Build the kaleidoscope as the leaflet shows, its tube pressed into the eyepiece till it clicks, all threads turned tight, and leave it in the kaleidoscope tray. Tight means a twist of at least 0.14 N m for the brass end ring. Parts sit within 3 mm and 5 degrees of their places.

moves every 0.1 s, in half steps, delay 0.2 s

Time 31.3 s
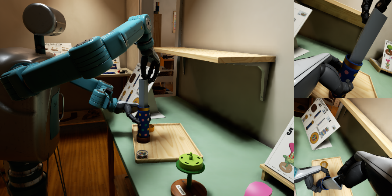C515 R502544477483598491570518569000t514535623i520549625m504551624e465515402 L498585474560546435427500432042t518482624i521426625m504424625e440572559

R501558498m500499500
R501558498
R500552500
R500546500
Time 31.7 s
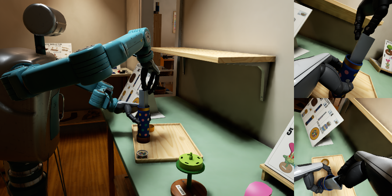C515 R502555477484598491570518569000t514535623i520549625m504551624e465518400 L498585474560546435427500432042t518482624i521425625m504424625e440573559

R500538500
R500526500
R500514500
hold
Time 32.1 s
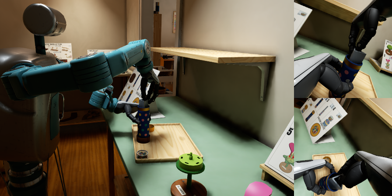C515 R502564477484598491570518569000t514535623i520549625m504551624e465523398 L498585474560546435427500432042t518482624i521425625m504424625e440573559

hold
hold
Rt499495500i499503501m500504500
hold
Rt500494500i499503501m501504500
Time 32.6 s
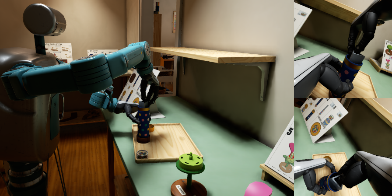C515 R502565477484598491570518569000t514535623i520549625m504551624e465524398 L498585474560546435427500432042t518482624i521425625m504424625e440573559

Rt500496500i499503501m501504500
Rt501500500i499503501
Rt500502500i500503501m500504500
Ri501503501m499504500
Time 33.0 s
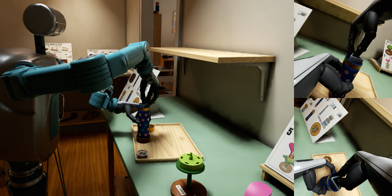C515 R502565477484598491570518569011t513529623i518553626m505557624e465524398 L498585474560546435427500432042t518482624i521425625m504424625e440573559

Ri501503501
Rt500501500i501503501m499504500
Ri502503500m500504500
Ri501503501m500505501
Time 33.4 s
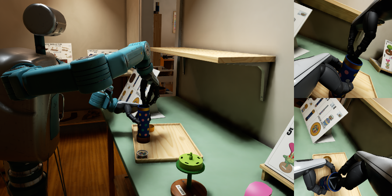C515 R502565477484598491570518569012t513531623i519556627m504561624e465524398 L498585474560546435427500432042t518482624i521425625m504424625e440573559

Ri500503501m500505501
R500496500t502499501i500505500m500499501
R500480496t502493501i501512498m500503500
R499464486t501488501i501517499m500508500
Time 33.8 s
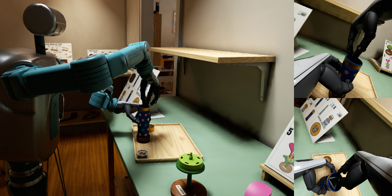C515 R502565477484598491570518569016t513531623i520558627m504567625e465524398 L498585474560546435427500432042t518482624i521425625m504424625e440573559

R496466456502496497500t500484500i501519498m500514500e477490464
R493482424504492493500t500487500i500513499m500512500e461504433
R491502404505490491500e447522416
R489518401507488492500e440532416
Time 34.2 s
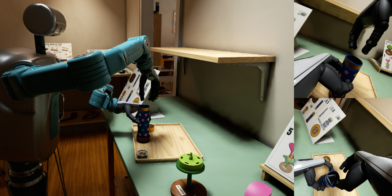C515 R501559473485598491569517570039t515520624i521574626m504575625e463522395 L498585474560546435427500432042t518482624i521426625m504425625e440573559

R488536405507488492500e434534422
R492554412505488491500
R492572426505490491500
R494584443506490494500
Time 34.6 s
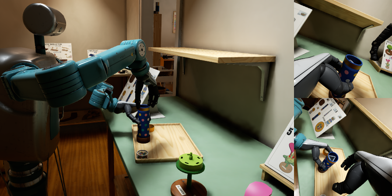C515 R499564450493600496563508577054t515512624i521581625m504582625e447530373 L498585474560546435427500432042t518482624i521425625m504424625e440572559

R494588462505492496500
R497584477503494495500
R499568490502496497500
R500548496501498498500
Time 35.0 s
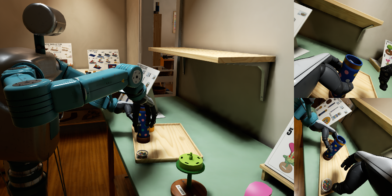C515 R498580440498600499559502581054t515512624i521581625m504582625e439536367 L498585474560546435427500432042t518482624i521425625m504424625e440572559

R499526497
hold
Lm501510497
hold
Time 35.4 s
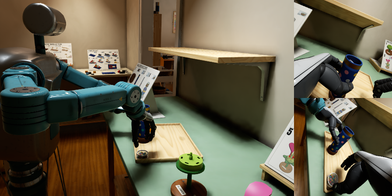C515 R498591438499600500557501582054t515512624i521581625m504582625e437539366 L498585474560546435427500432042t518482624i521426625m504424625e440572559

R502502501
R502516501
R502532501501498498500
R502538501
R502536501
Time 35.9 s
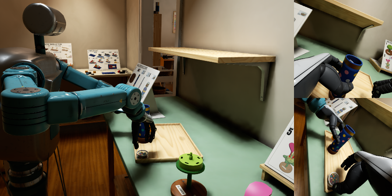C515 R498593438500600500557500582054t515512624i521581625m504582625e437539366 L498585474560546435427500432042t518482624i521426625m505425625e440572559

R502530501
R502524501
R504514505
R507506509
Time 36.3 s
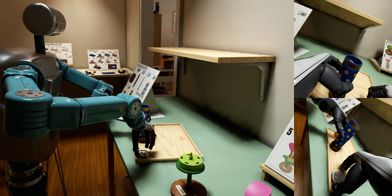C515 R498600439500600500556500583054t515512624i521581625m504582625e437541366 L498585474560546435427500432042t518482624i521426625m505425625e440572559

R505506507
R502508504
hold
R500508500
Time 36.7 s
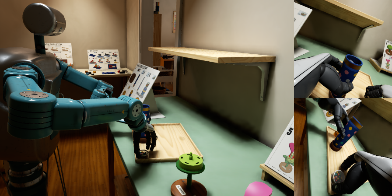C515 R499601440500600500556500583055t515511624i521581625m504582625e439541367 L498585474560546435427500432042t518482624i521426625m505425625e440572559

Rt501502500
Rt501503500
hold
R500504500t501504500
R502500501
R504500505
R505500507
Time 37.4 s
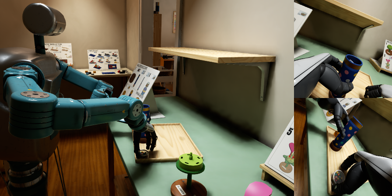C515 R499601440500600499556501583055t515511624i521581625m504582625e439541368 L498585474560546435427500432042t518482624i521426625m505425625e440572559

R505502507t500500501
R504504505t500499500e505494503
hold
R502502501t500499500 Lt501478495m500509497
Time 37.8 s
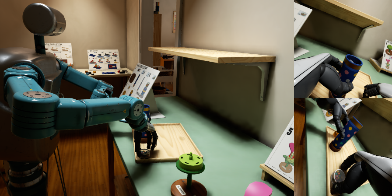C515 R500601441500600500556500583052t515514624i521581625m504582625e440542368 L498585474560546435427500432042t518482624i521426625m505425625e440572559

hold
R500502500
hold
hold
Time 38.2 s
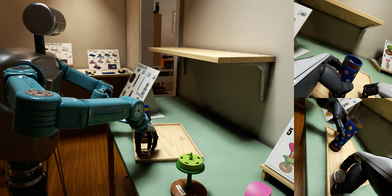C515 R501602442500600500556500583054t515512625i521581625m504582625e441541369 L498585474560546435427500432042t518482624i521426625m505425625e440572559

Rt500503500i500497500m500497500
Rt500505500i500495500m500495500
Ri500495500
Rt500505500i500495500m500495500
Rt500504500i500495500m500495500
Rt500504500i500495500m500495500
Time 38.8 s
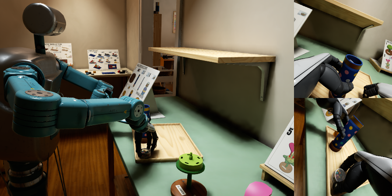C515 R500602442500600500556500583045t515517625i521576625m504577625e441541369 L498585474560546435427500432042t518482624i521426625m505425625e440572559

Rt500504500i500495500m500495500
Rt499500500i500501500m500495500
Ri500501500m500495500
Rt500505499i500497500m501500500
